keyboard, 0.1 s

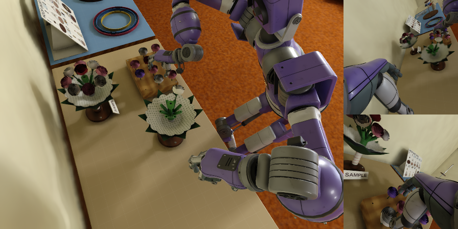R -59 840 816, -24 96 13, -84 -27 46, 66, tips 15 6 124, 24 87 126, 6 88 126, -10 40 66. L 105 561 208, 0 100 0, 86 0 -52, 80, tips 15 1 125, 24 -94 125, 6 -94 125, -10 -40 66. Base. Camera 984, 0 83 56, 100 0 0

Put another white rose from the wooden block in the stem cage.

R> f1
